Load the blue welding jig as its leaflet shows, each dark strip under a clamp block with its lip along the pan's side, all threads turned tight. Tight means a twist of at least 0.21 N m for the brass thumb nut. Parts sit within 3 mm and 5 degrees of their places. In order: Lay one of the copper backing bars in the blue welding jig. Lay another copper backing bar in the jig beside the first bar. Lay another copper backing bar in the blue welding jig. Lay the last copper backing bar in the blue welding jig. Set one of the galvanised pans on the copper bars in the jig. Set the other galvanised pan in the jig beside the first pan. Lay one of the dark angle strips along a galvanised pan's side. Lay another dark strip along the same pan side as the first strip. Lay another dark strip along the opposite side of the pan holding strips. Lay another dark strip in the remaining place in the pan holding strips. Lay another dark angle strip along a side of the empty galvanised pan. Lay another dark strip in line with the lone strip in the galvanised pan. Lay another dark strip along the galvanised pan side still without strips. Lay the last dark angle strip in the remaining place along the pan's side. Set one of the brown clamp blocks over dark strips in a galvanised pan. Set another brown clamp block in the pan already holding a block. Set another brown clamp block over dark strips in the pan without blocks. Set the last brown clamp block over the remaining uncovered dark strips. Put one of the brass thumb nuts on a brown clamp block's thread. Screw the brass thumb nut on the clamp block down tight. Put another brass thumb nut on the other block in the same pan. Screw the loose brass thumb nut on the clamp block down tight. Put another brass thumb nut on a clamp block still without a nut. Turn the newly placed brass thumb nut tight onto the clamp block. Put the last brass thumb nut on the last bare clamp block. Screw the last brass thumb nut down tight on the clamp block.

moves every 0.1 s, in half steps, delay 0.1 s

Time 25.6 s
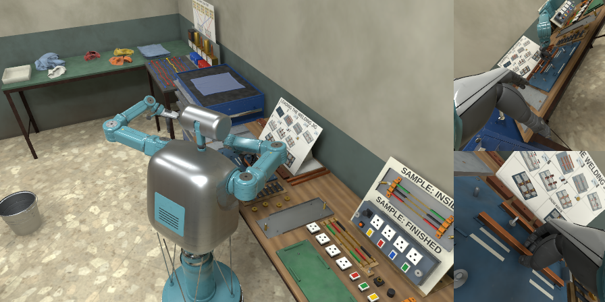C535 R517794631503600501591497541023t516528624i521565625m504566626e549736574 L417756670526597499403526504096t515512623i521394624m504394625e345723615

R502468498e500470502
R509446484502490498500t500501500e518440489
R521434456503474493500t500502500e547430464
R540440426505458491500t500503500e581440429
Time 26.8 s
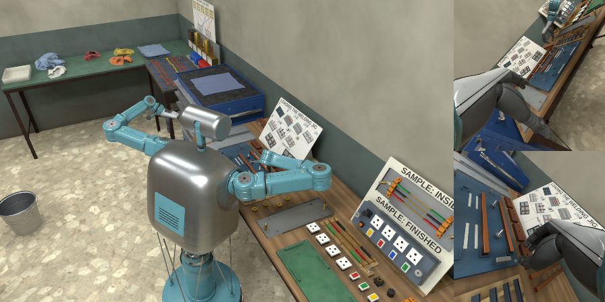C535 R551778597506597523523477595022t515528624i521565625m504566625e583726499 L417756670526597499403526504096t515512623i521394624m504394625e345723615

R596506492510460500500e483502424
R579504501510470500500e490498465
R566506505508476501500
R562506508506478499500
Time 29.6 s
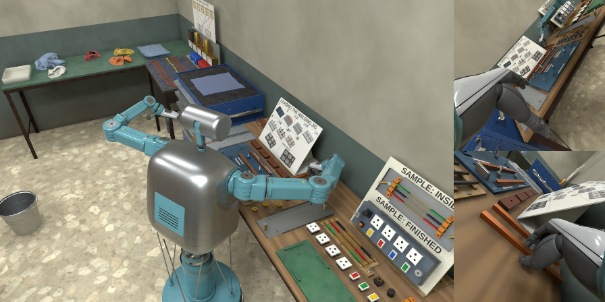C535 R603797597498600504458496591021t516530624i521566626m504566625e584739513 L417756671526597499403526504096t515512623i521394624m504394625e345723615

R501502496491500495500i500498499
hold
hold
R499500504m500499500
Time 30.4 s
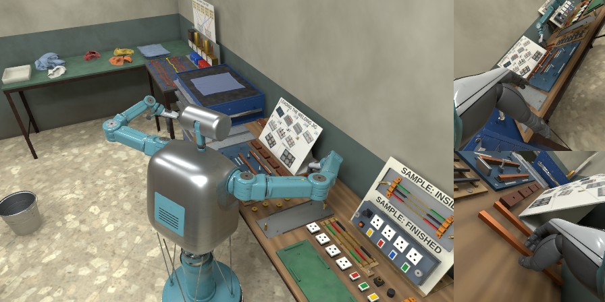C535 R603798597500600500458500591022t515528624i521564625m504565625e584738515 L417756670526597499403526504096t515512623i521394624m504394625e345723615

hold
Rt501501500
Rt500508500i500494500m500495500
Rt500508499
Rt500508499i500493499m500495500
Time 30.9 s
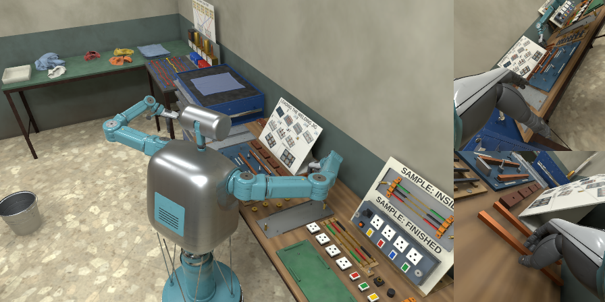C535 R603797597500600500458500591014t515533625i521561626m504562625e584738515 L417756670526597499403526504096t515512623i521394624m504394625e345723615

Rt500507499i500493499m500495500
Rt500501500i500499500m500495500
Ri500498500m500499500
Rt502515494i499489496m500496497
Rt504530487i499480491m500491495
Rt505538479i498474486m501487493
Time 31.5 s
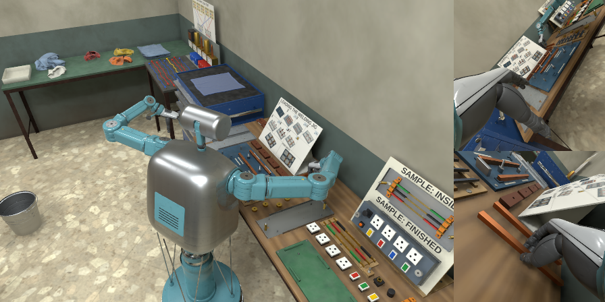C535 R603798597500600500458500591006t515537624i522557625m504558625e584738515 L417756670526597499403526504096t515512623i521394624m504394625e345723615

Rt505537480i498475487
Ri497475487
R500496500
R500482500
R498458500
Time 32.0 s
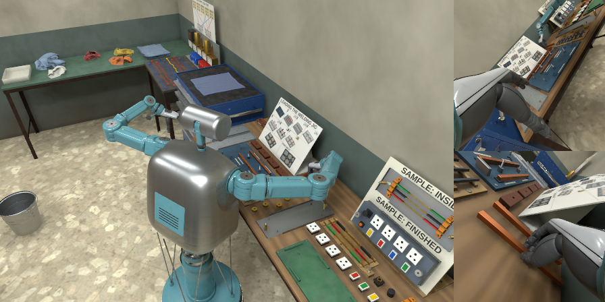C535 R603797597500600500458500591005t516537624i522557625m505558625e584738514 L417756670526597499403526504096t515512623i521394624m504394625e345723615

R479434495500494498500e503466483
R449420484500486498500e502460467
R414432474498478500500e501470457
R389456466498472500500e498482454
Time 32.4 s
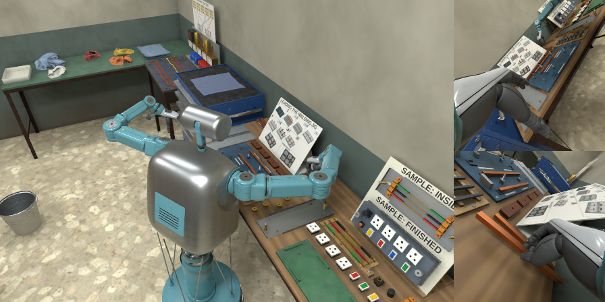C535 R596784595501600500452501588005t515537624i522557625m505558625e584731508 L417756671526597499403526504096t515512623i521394624m504394625e345723615

R372480461496466499500e497490458
R367484460498464498500e496492466
R367484460498464498500e498494474
R367484460498466500500e498492486
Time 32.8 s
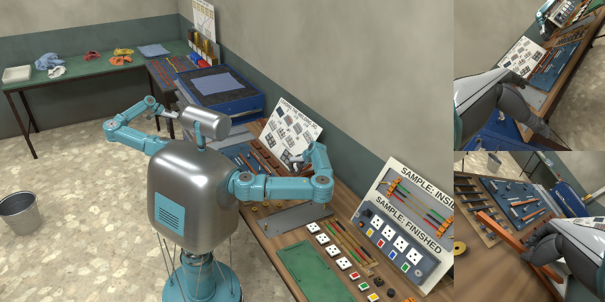C535 R570780587503600498433504574005t515537624i522557625m505558625e584729500 L417756670526597499403526504096t515512623i521394624m504394625e345723615

R366486464498464500500e500494500
R365484468498462498500e502490522
R363486481498456498500e505486552
R362488501498450498500
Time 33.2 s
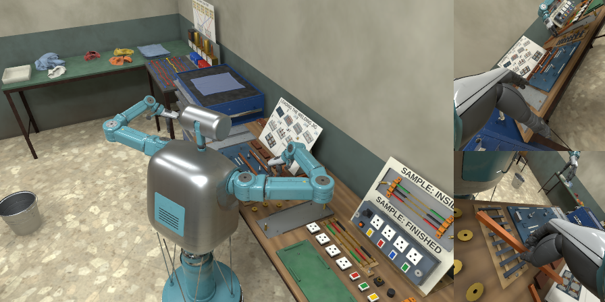C535 R542777579506600497416506553005t515537624i522557625m505558625e584727505 L417756670526597499403526504096t515512623i521394624m504394625e345723615

R369496530497444496500
R385500564497438494500
R411506596499434496500e452498681
R437510618499438496500
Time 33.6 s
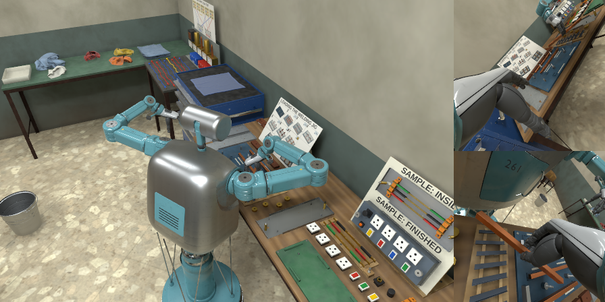C535 R517777588511599499402511514005t515537624i522557625m505558625e579726538 L417756670525597499403525504096t515512623i521394624m504394625e345723615

R457512627501442496500
R468512631503444495500
R473524616503450495500
R481542589503462495500e416522579
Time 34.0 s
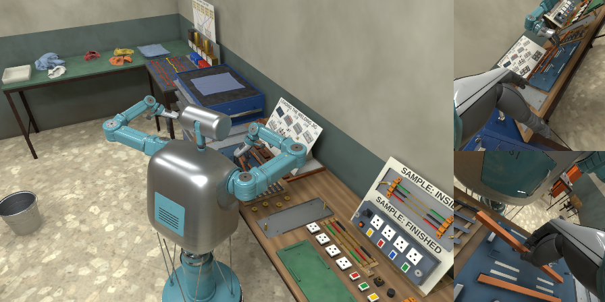C535 R508780615513599504405514472005t515537624i522557625m505558625e559730566 L417756671525597499403525504096t515512623i521394624m504394625e345723615

R489552555504478497500e443522548
R498550525e475522519
R501534506502498500500e494516503
R502516500
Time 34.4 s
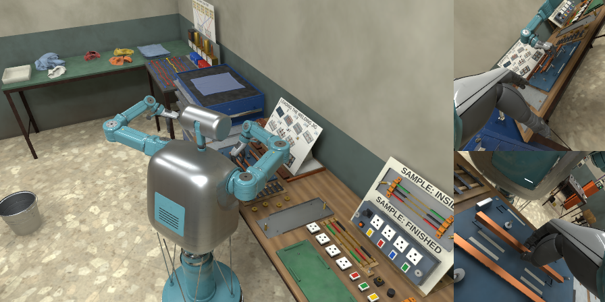C535 R505790624513599507410515459005t515537624i522557625m505558625e551735573 L417756671526597499403526504096t515512623i521394624m504394625e345723615

R502502500
hold
hold
R500498498502506498500
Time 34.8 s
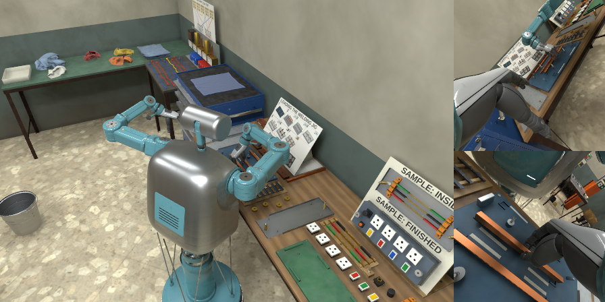C535 R506792624513599507410515459005t515537624i522557625m505558625e552735572 L417756670526597499403526504096t515512623i521394624m504394625e345723615

R502500498502510498500
R502504498502508498500
R500508500t506536481i498474487
R498508500
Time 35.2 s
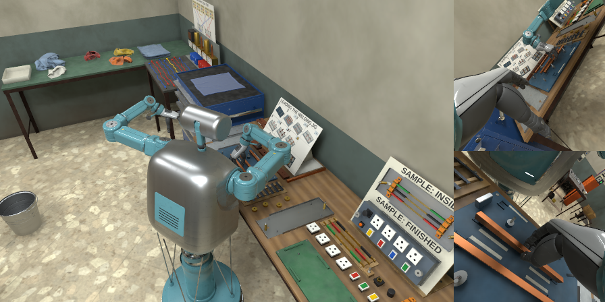C535 R506793624515599507408517463005t515537624i522557625m505558625e553735572 L417756670526597499403526504096t515512623i521394624m504394625e345723615

R498506498498500502500
R496502501497500509500
R496500503494500515500
R503502504490500522500
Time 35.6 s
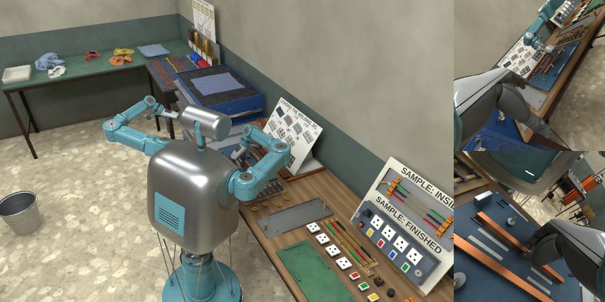C535 R505794624511599506408513463006t515537624i520557625m505558625e553738572 L417756670526597499403526504096t515512623i521394624m504394625e345723615

R507502505488500526500
R505500503493500517500
hold
hold
